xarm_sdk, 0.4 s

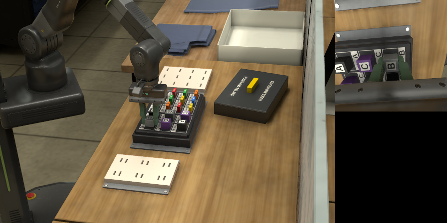R 319 -452 71, 0 -1 -100, -85 52 0, 27. Base. Camera -73 -1904 963, 26 83 -50, 95 -32 -4
arm.set_servo_cartesian([318.8, -451.9, 70.8, -179.7, -0.3, -121.3])
arm.set_gripper_position(206)
base.move(0.0, 0.0, 0.0)

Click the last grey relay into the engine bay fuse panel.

arm.set_servo_cartesian([318.0, -450.9, 50.4, -179.9, -0.2, -121.3])
arm.set_gripper_position(0)
